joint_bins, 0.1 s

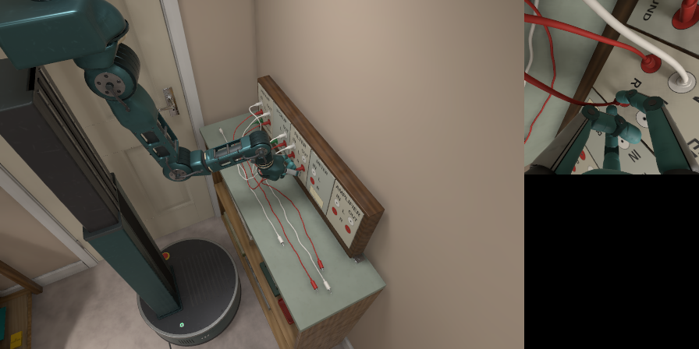R joints 15 6 102 3 -99 -16, 531 -80 980, 77 3 -64, 64 2 77, 25, tips 0 30 106, 14 8 153, -14 8 153. Torso joints 836. Base. Camera 151 -727 1864, 23 59 -77, 92 -39 -2

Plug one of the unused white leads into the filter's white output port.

128 127 133 128 125 128 42 128 128 128 128 128 128 128 128 128 128 128 128 128
